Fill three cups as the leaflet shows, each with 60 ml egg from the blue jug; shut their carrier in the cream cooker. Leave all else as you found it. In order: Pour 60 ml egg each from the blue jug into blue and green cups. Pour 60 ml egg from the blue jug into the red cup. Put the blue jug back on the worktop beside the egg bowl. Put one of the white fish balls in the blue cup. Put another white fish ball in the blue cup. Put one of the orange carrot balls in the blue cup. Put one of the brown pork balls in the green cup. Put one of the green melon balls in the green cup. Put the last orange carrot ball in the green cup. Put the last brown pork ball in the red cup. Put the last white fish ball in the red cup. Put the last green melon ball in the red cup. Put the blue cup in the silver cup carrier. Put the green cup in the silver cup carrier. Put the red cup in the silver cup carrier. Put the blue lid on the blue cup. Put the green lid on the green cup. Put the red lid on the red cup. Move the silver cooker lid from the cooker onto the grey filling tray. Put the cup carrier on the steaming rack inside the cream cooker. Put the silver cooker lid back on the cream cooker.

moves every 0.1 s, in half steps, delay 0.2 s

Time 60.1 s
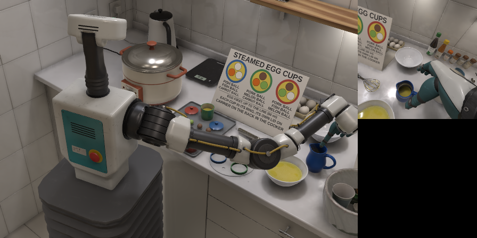C537 R639772586471593524565500576094t515492624i521601626m504602625r488602622l472601604e564740526

Rt500498499i502503499m501502500r500474497l501485505
Rt500497499i503505498m502504500r501449478l505456500
Rt500497499i502506498m502504500r502449454l507442475
Rr502470454l505459455
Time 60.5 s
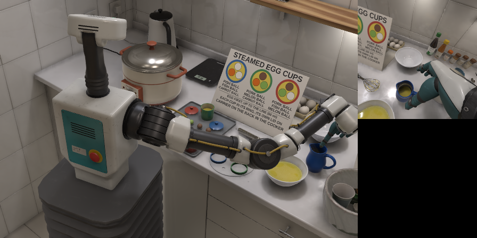C537 R639772586471593524565500576095t515491624i521600626m504602625r488591622l472596606e564740526

Rl502486460
Rl500501481
Rl500501494
Rr500500498
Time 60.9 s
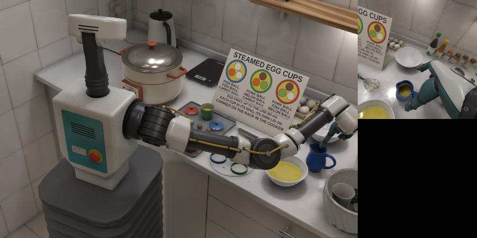C537 R639772586471593524565500576096t515488623i523602625m506606625r490540572l479538567e564740526

Rr500500498
Rr500500498l500500499
Rr500500498
hold
